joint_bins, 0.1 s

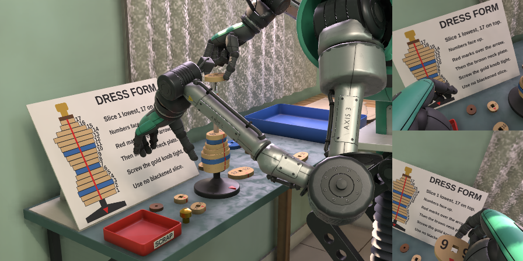R joints 84 24 -74 122 49 -87 99, 409 95 304, -1 39 -92, 100 1 -1, 26, tips 15 18 125, 15 74 125, 7 45 63, -10 43 56, -22 41 51. L joints -15 28 32 132 59 -82 11, 372 312 173, 1 -39 -92, -100 -1 0, 96, tips 15 12 123, 21 -106 124, 4 -106 125, -13 -107 122, -28 -104 102. Torso joints 280. Camera -295 1054 496, 60 -75 -27, -78 -62 -2

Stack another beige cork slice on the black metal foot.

126 128 126 129 125 129 129 30 128 128 128 128 128 128 128 128 128 128 128 128 128 128 128 128 128 128 128 128 128 128 255 128 128 128 128 128 128 128 128 128 128 128 128 128 128 128 128
